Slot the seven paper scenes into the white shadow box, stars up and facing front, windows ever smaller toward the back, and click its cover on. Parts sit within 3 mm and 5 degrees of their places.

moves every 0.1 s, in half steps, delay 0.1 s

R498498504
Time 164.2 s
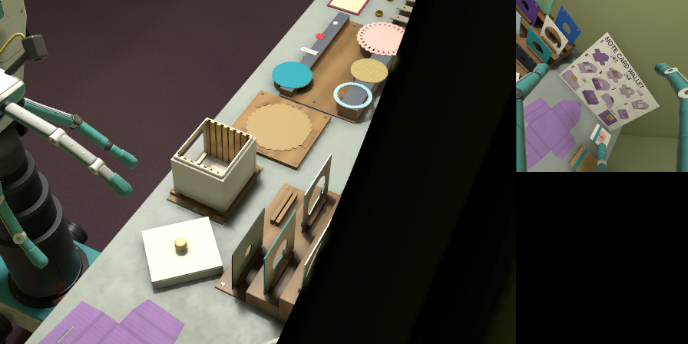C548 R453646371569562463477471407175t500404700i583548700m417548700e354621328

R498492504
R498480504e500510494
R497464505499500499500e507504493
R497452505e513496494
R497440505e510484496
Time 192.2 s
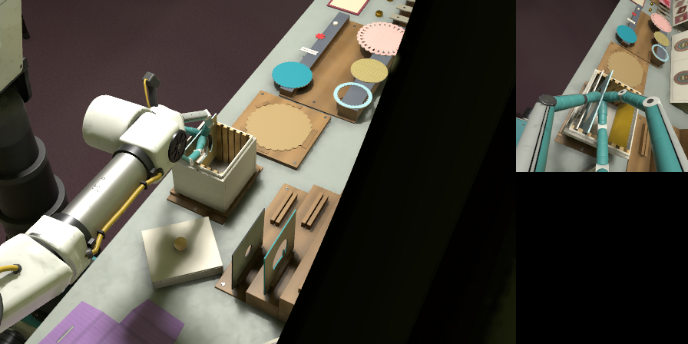C548 R475710462534570563587502451001t500492699i505504699m495504699e420646334

Rm499501500
hold
hold
Ri502501500m498501500
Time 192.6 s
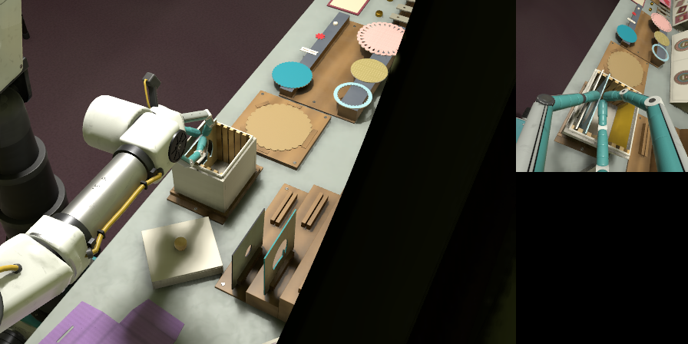C548 R475710462534570563587502451005t500490699i507505699m494505699e420646334

Rm497500500
Rt500499500i502501500
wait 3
R504472499t500494500i506503500m495503500
R515446493t500492500i507504500m493504500
R546432478m494504500
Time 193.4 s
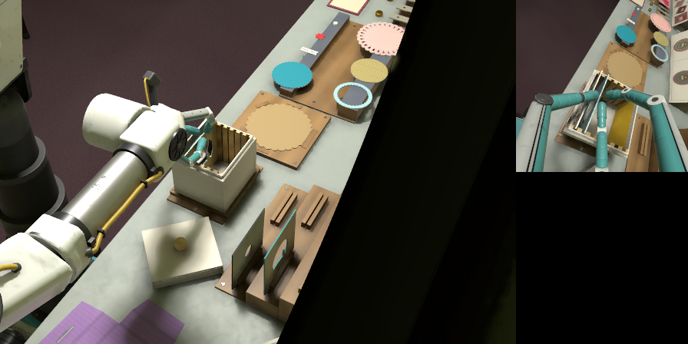C548 R475708462534570563587502451015t500486699i512507699m488506699e420646334

R578440460
R604452447i501500500
R613462439502498499500
R616466439
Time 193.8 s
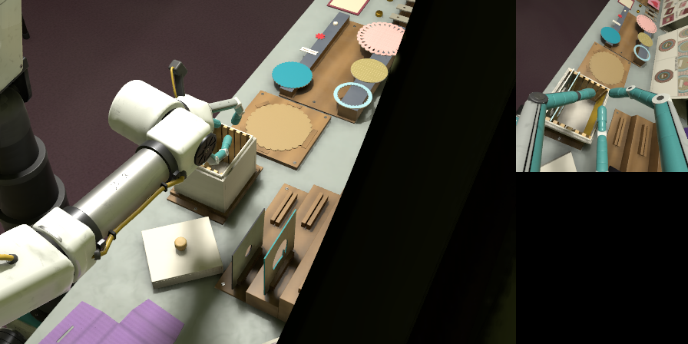C548 R489698454533570563587502451025t500481699i516510699m484509699e422637332

R617466438
R616468440500500497500
R616468440
R616468440e525502518
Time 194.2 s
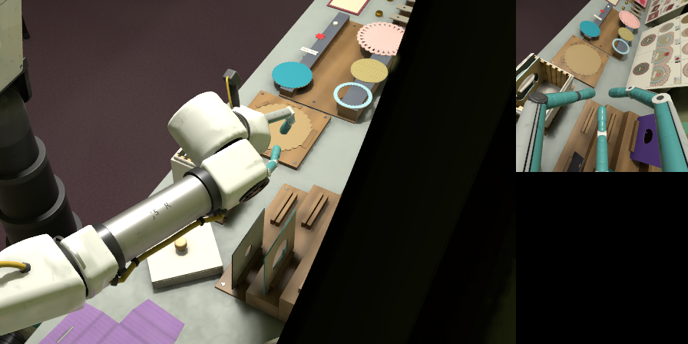C548 R510692443533570564588502452025t500481699i516509699m484509699e424637333

R614468438500502497500e532500523
R616466440e537502529
R616468440500500497500e546500537
R616468439500500497500e551496544
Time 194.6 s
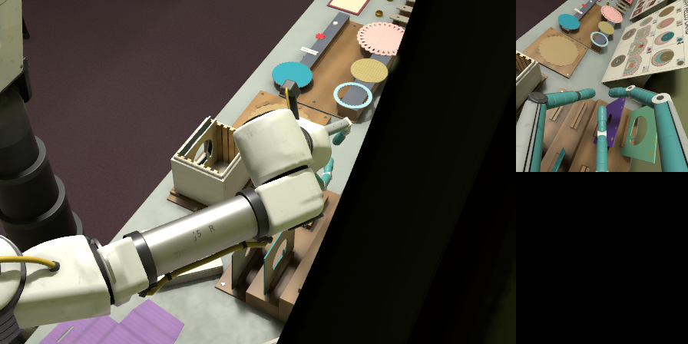C548 R531687431534569564588501452025t500481699i516509699m484509699e430637338

R611468440
R593472450500502497500
R572478462
R542486479
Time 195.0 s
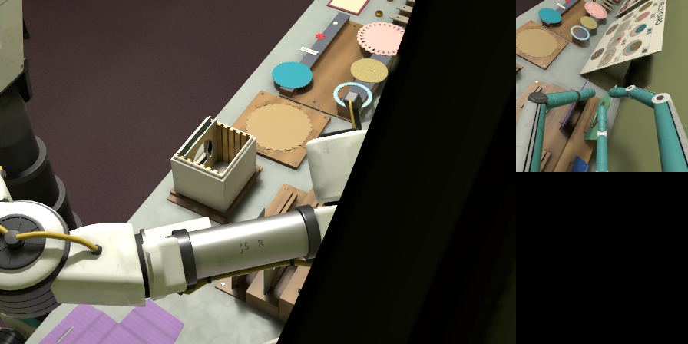C548 R551682421534568565588501453025t500481699i516509699m484509699e440636346

hold
hold
R498496501
hold
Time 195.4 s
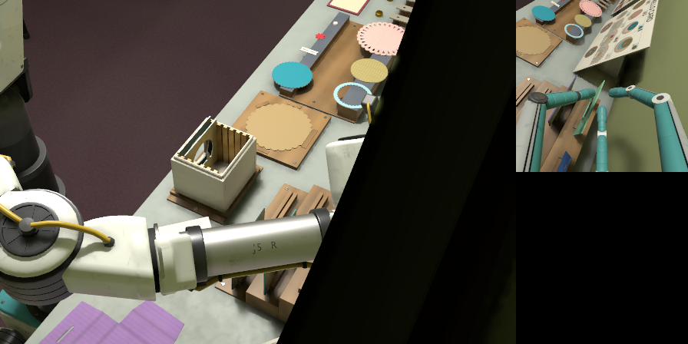C548 R554681419535568564588500452025t500481699i516509699m484509699e443635349

R500500503t500502500i498499500m502499500
R498514504i497498499m504498499
R498530504t500506498i491495497m509495497
R498538504t500499500i499500500m500499500
R498536504499500498500t500503499i496498499m503498499
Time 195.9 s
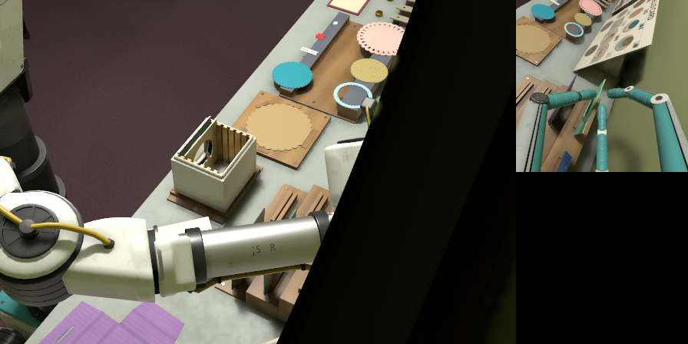C548 R554683419535568564588500452017t500484699i513507698m488507698e442636349

R498532504t500498502i502501502m498501502
R498528504t500502501i499499501m502499501
R498518504t500502501i499499501m502499501
Rt500505500i497498500m504498500
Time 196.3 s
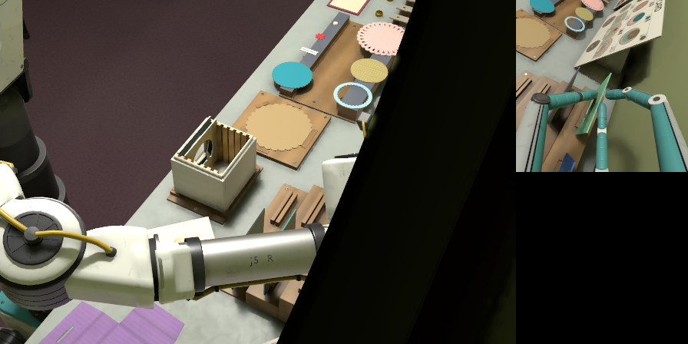C548 R554689419535568564588500452015t500485699i511507699m489506699e442640350

Rt500505500i496498500m504498500
Rt500505500m504498500
R498498501t500505500i497498500m504498500
Rt500505500i497498500m504497500
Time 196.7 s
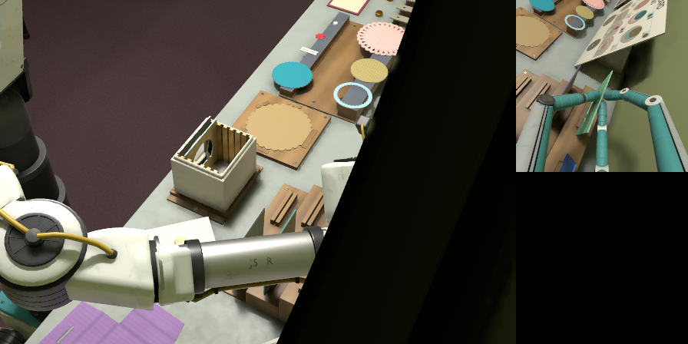C548 R554691419535568564588500452005t500490700i507504699m493504699e442640350

Rt500499500i496498500m504497500
Rt500504498i496498498m504497498
Rt500509496i492495496m509494495
R498494504t500513495i487492494m513492493
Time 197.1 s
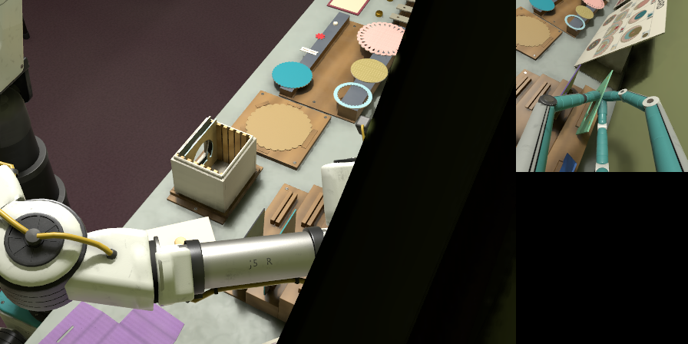C548 R554691419535568564588500452002t500491700i506504700m495503700e442640350

R498478504
R497456505
R488426510
R471402518498500501500
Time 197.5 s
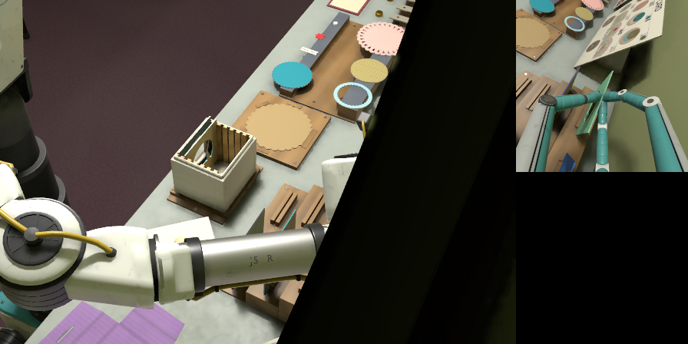C548 R554688419535568564588500452000t500493699i505503699m496503699e442639350

R454388529
R435392540497498503500e480436462
R416424552495498504500e470448460
R400460561495498504500e464462459
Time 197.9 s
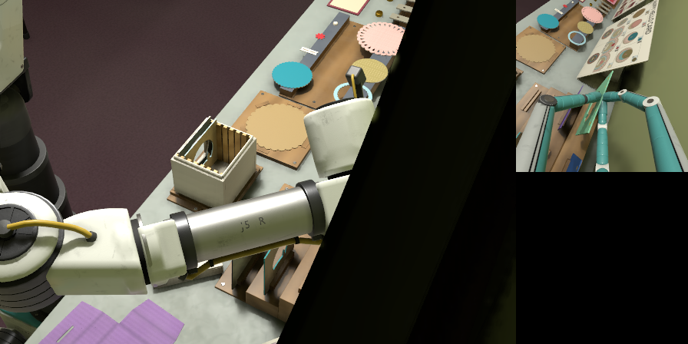C548 R548670423535569563588499452000t500493699i505503699m496503699e439629344

R391498568495500504500
R386518569495500504500
R386528569495498507500
R386532569495498507500
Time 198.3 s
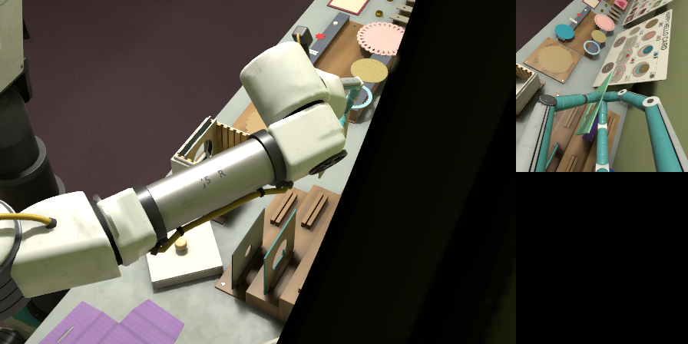C548 R529667434534572561588499452000t500493699i505503699m496503699e433623337

R387534571495498507500
R387534571495498504500e484488487
R387532571495498504500e492484493
R386530569494500505500e500480497
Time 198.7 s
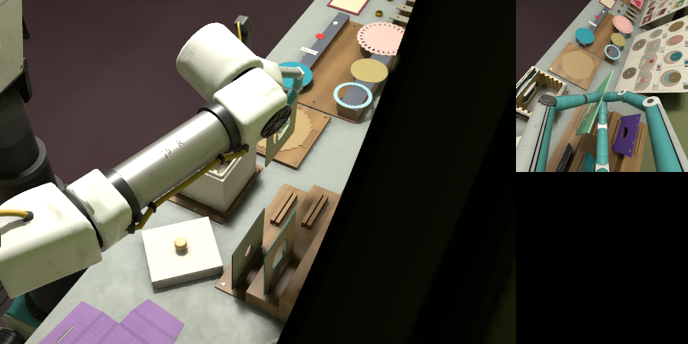C548 R509674445532574559588500452000t500493699i505503699m496503699e430622334

R386532569494500505500e508484504
R389532567494500505500
R406528558495498504500
R427522546
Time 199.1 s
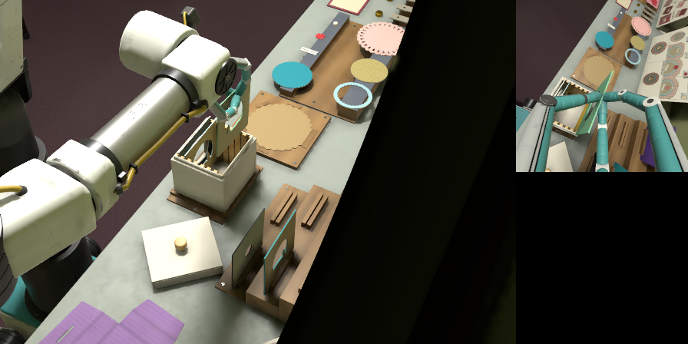C548 R489680457530577556588501452000t500493699i505503699m496503699e431618335

R456514528
hold
R494500505498500501500
hold
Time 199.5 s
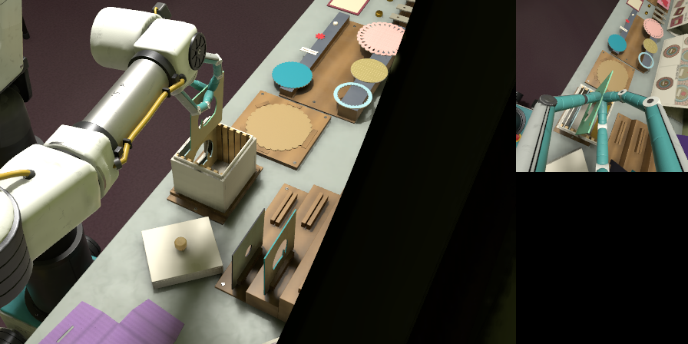C548 R479683462529578555588501452000t500493699i505503699m496503699e434618338

hold
R498516501
R498532501500502500500
R500536503
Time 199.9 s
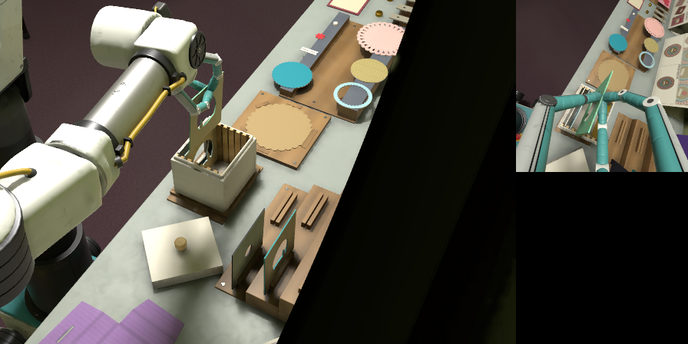C548 R479683462529578555588501452000t500493699i505503699m496503699e434618338

R502524506
R502510509503500497500
R501506507508500494500
R493510495515500490500e456528468
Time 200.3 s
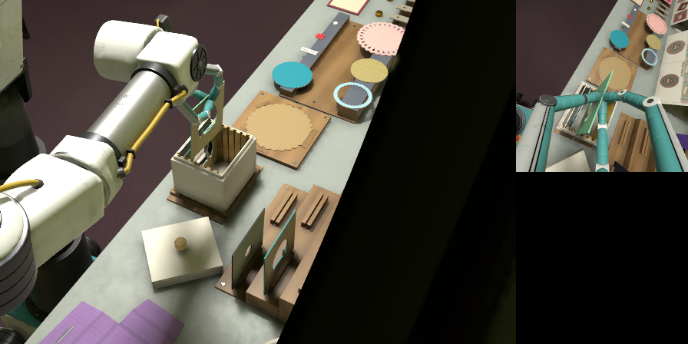C548 R479688463530578555587501452000t500493699i505503699m496503699e434622338

R486518483521500488500e431538453
R485532479518500490500
R489548486
R493576495
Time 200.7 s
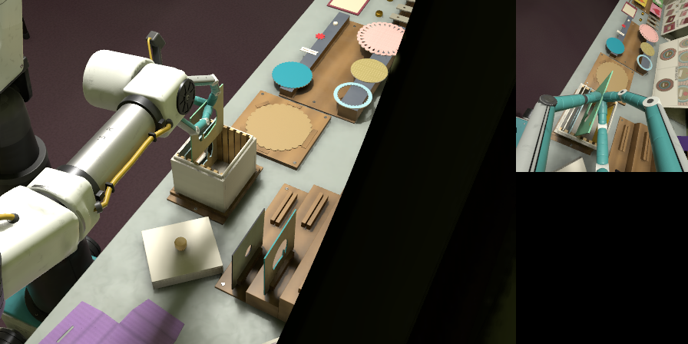C548 R478691461534570563588501452000t500493699i505503699m496503699e426628332

R498598501
R500590503
R500564503t500508497i491495496m509494496
R498532504t500503499i497498499m503498499
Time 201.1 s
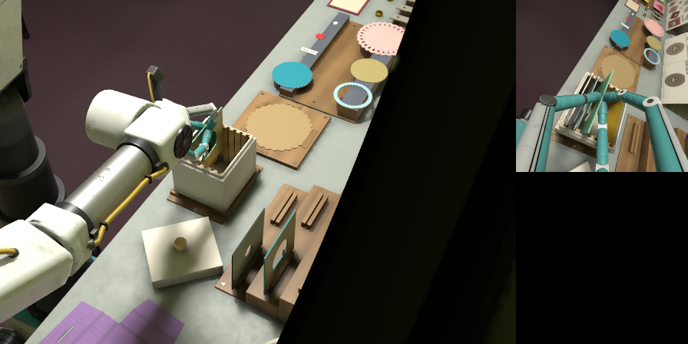C548 R478706460534569564588501452000t500493699i505503699m496503699e423638332

R497512503t500499500i501500500m499500500
Rt500499500i501500500m499501500
Rt500498500i502501500m498501500
R500498503t500498500
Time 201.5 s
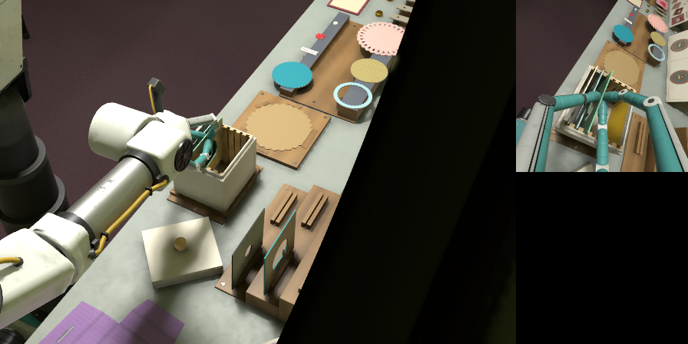C548 R478710460534569564588501452003t500491699i506504699m494504700e422640333

Ri502501500
Ri501500500
hold
Rt500499500
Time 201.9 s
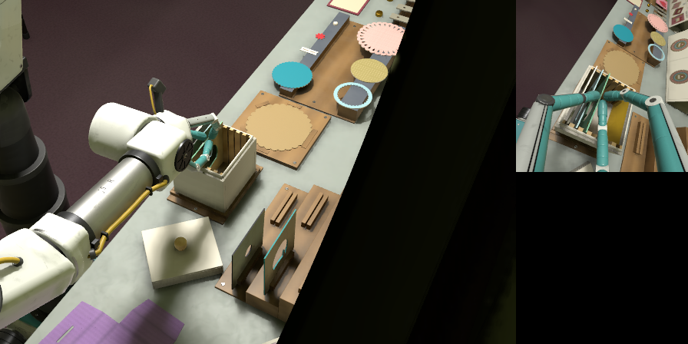C548 R478710460534569564588501452006t500490699i508505699m493505700e422640333

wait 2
R502472499t500493500i505503500m494503500e498478491
R507448487t500488500i508504500m491505500e495456484
R526440456497500500500t500492500m492504500
R543454423496500501500t500498500
R557470399496500501500i502501500
